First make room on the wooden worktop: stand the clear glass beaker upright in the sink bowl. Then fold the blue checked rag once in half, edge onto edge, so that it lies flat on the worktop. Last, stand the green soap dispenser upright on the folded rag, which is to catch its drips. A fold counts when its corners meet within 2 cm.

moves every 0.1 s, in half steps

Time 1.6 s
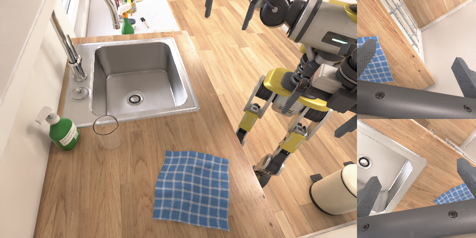C553 R536569394500600500585500447110e535534463 L580587316500600500585500447110e651534300

hold
R496506504500504500500
R490512512498512500500
R478526524496526500500e509530530
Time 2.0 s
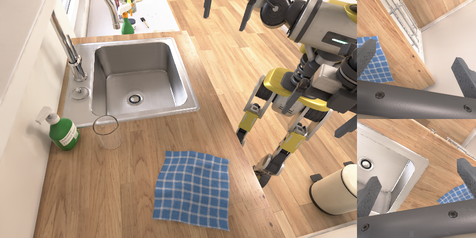C553 R534571395500600499581499442110e534537464 L580587316500600500585500447110e651534300

R467542539496542502500e531528547
R459554551494554502500e551526559
R453562557494560502500e563522561
R447566559494566502500e571510553
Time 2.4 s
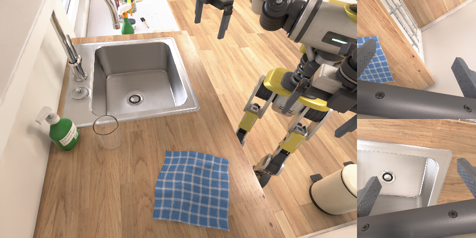C553 R525583406498600495551497414110e544542476 L580587316500600500585500447110e651534300

R443568557492570502500e561514541
R441564545492572502500
R439560529492576502500
R436554505492578502500
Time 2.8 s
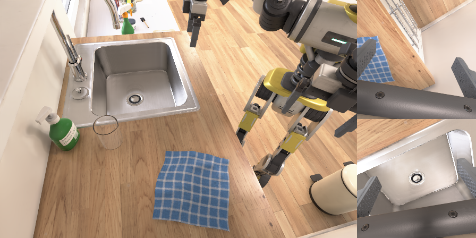C553 R512597415492599491498491400110e554543481 L580587316500600500585500447110e651534300

R436546483490578500500
R435536457486576496500
R435526437484574496500
R438518421484572496500
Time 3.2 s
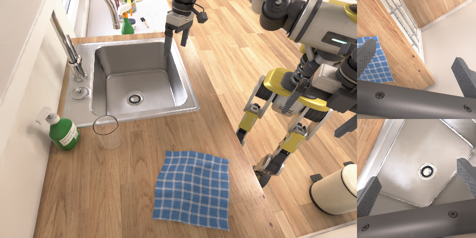C553 R498604404488598486444482419110e543543475 L580587316500600500585500447110e651534300

R442512411486568496500
R444510407486564498500
R446508407486562498500e417578436
R446506409486562496500
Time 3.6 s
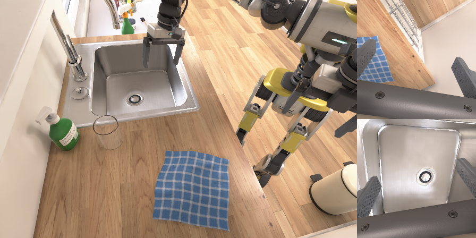C553 R486606385483597483413478456110e525554462 L580587316500600500585500447110e651534300

R446508413484560494500
R448510417484560494500e446638399
R448508413482560492500
R448506407480562492500
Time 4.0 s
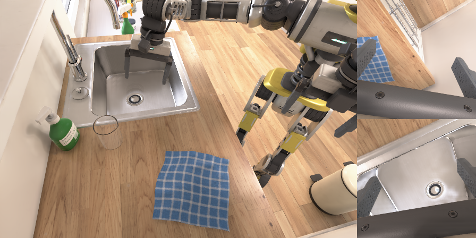C553 R474608366481596479402481502110e513581441 L580587316500600500585500447110e651534300

R446508407482562492500
R446508407482562492500
R446506407480562492500
R446506413480558494500
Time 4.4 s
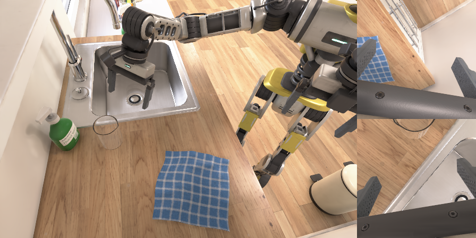C553 R463610346477594476413491548110e511589417 L580587316500600500585500447110e651534300

R448506419482554494500
R457504433486546494500
R471502455490532496500
R484500476494518500500
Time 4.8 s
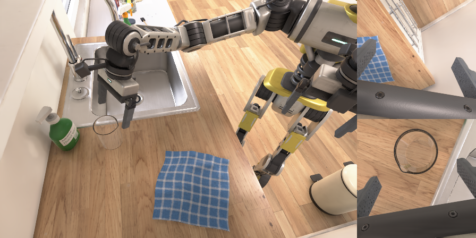C553 R455611334474593475431500572110e512586400 L580587316500600500585500447110e650534300

R492498492
hold
hold
hold
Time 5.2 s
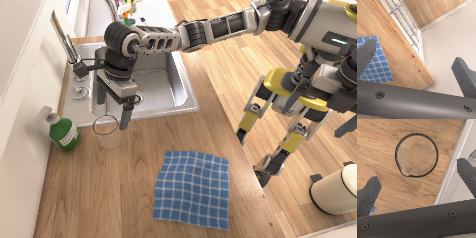C553 R455611333473593475432500573110e512585399 L580587316500600500585500447110e651534300

hold
R496508498500500500490
R492520494
R488536490
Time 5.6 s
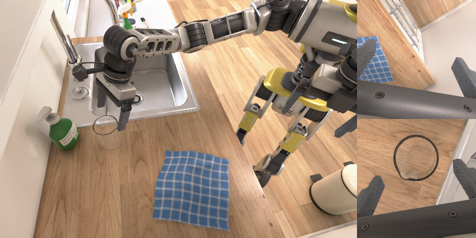C553 R453613333473593475432500573100e513586399 L580587316500600500585500447110e651534300

R482548486
R480556484
R480554486
R484546488
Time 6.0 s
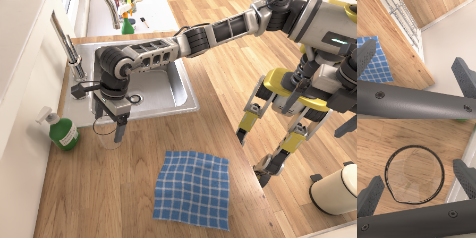C553 R449625330473593475432500573100e514587394 L580587316500600500585500447110e651534300

R488534490
R492526492
R494520494
R496510496
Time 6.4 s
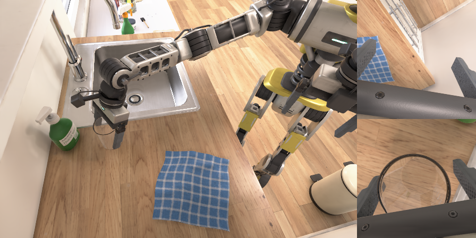C553 R447630328473593475432500573100e516587390 L580587316500600500585500447110e651534300

hold
R500500500
R500500500500500500460
R500500500500500500460
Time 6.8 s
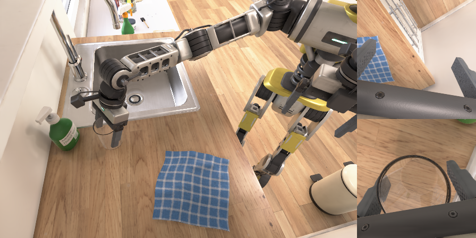C553 R447630328473593475432500573070e516586390 L580587316500600500585500447110e651534300

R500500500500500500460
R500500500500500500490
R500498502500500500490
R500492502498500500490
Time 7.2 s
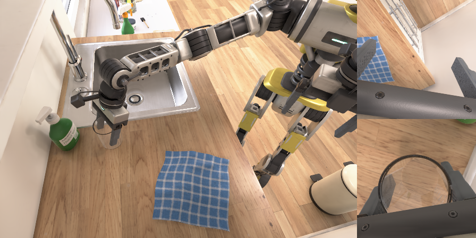C553 R447630328473593475432500573068e516586390 L580587316500600500585500447110e651534300

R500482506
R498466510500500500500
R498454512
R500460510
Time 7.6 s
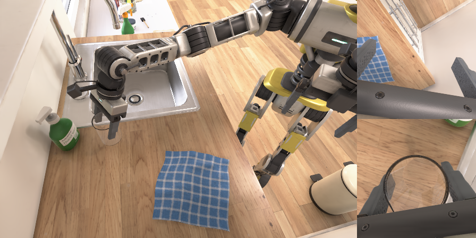C553 R447623330472593474432500573069e515585392 L580587316500600500585500447110e651534300

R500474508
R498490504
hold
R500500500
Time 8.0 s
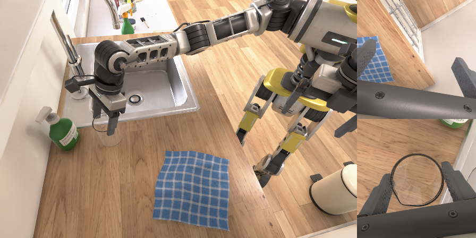C553 R447620331473593474432500573069e514584393 L580587316500600500585500447110e651534300

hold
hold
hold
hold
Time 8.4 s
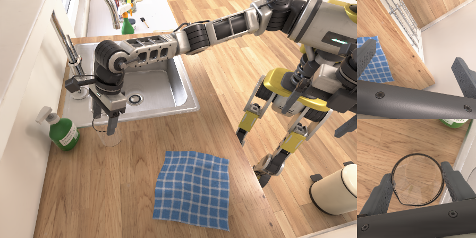C553 R447620331472593474432500573068e514584393 L580587316500600500585500447110e651534300

hold
R498500512500504500500
R497500528500510500500
R495500552500518500500e491524544
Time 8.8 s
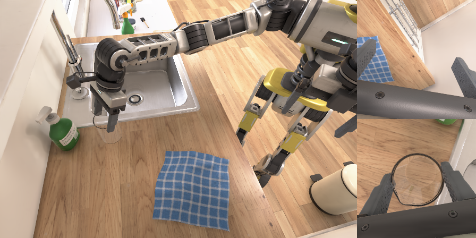C553 R446620335471593476436500576068e513585396 L580587316500600500585500447110e651534300

R491498572500526500500e491528558
R488498590500532500500
R484506612506536498500
R488506606502536498500
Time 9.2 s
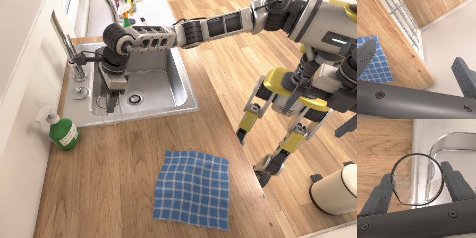C553 R444620355467593483456500590068e511590411 L580587316500600500585500447110e651534300

R488502602502538500500
R488500602502536500500
R490498602500536500500
R490502598500536500500
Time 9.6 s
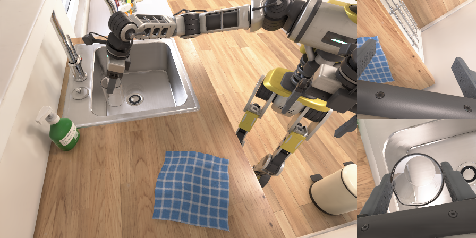C553 R442620377463593493482500598068e512590427 L580587316500600500585500447110e651534300

R490508590500536500500
R492528578500530500500
R495550562500524500500
R497574540e513516528
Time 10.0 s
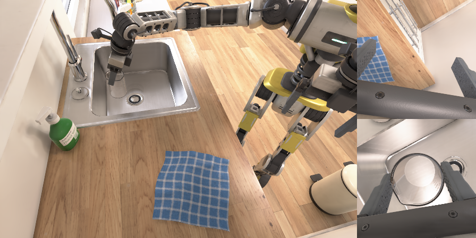C553 R440628393462593501503500600068e514588439 L580587316500600500585500447110e651534300

R496592520500504500500
R498604508
R500604502
R502604500
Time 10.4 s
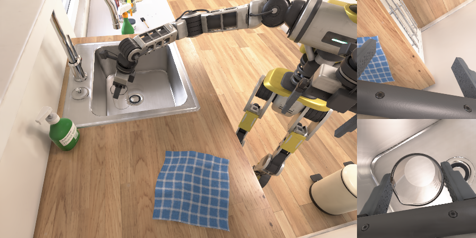C553 R440650394462593501503500600068e516595440 L580587316500600500585500447110e651534300

R502602500
R500590500
R500576500
R502556500
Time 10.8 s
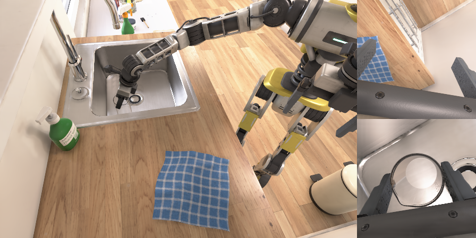C553 R439664394460592500503501600069e518602436 L581587316499600500585501447110e651533300

R508566502
R506564502
R506556504
hold
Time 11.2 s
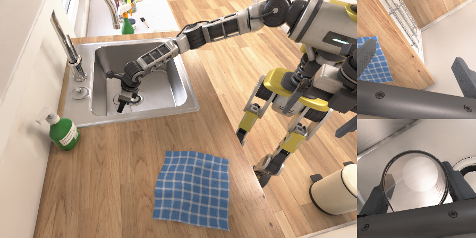C553 R440671394461592501503501600069e519604434 L581587316500600500585500447110e650534300

R504530502
hold
hold
R504512502
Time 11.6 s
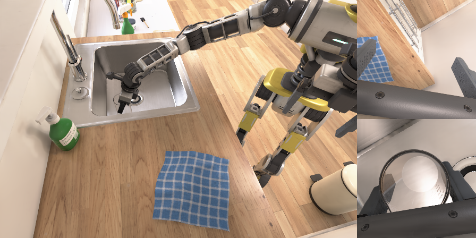C553 R440672394461592501503501600068e519605433 L580587316500600500585500447110e651534300

R504506502502500496527
R504504502
hold
hold
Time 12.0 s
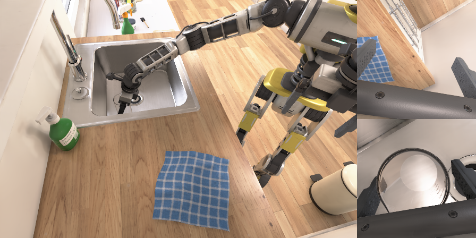C553 R440672394463593501503500600095e519605433 L580587316500600500585500447110e650534300

R498494500
R498486500
R500472500
R500446500
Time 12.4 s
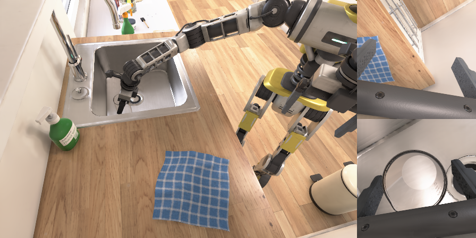C553 R440668394463593501503500600095e518604434 L580587316500600500585500447110e650534300

R500424500
R500408500
R500400500
R500396498
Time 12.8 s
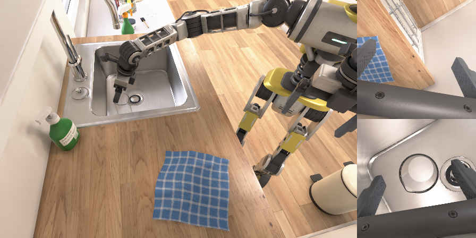C553 R440647394462593502503500600095e516595440 L580587316500600500585500447110e650534300

R502396496500500500460e492468508
R512402486500500500460e492476500
R523412472500500498460 L500502500500498500460
R539436449500502496480 L496506500500492500460
